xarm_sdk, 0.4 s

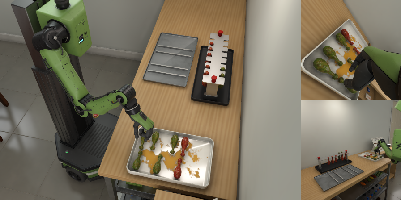R 583 -270 90, -5 -37 -93, 98 17 -12, 13, tips 15 27 124, 15 67 126, 6 44 74, -10 40 66. Base. Camera 973 -944 1200, -30 60 -74, 90 44 -1
arm.set_servo_cartesian([582.9, -270.3, 89.8, -172.7, 20.6, 102.2])
arm.set_gripper_position(119)
arm.move_thumb(15.4, 26.7, 124.0)
arm.move_index(15.2, 66.8, 125.7)
arm.move_middle(6.5, 43.6, 73.9)
arm.move_ring(-10.1, 40.2, 65.8)
base.move(0.0, 0.0, 0.0)

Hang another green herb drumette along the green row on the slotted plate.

arm.set_servo_cartesian([583.0, -271.8, 66.8, -173.1, 20.5, 102.0])
arm.set_gripper_position(117)
arm.move_thumb(15.5, 26.7, 124.0)
arm.move_index(15.0, 67.2, 125.7)
arm.move_middle(6.4, 43.5, 74.0)
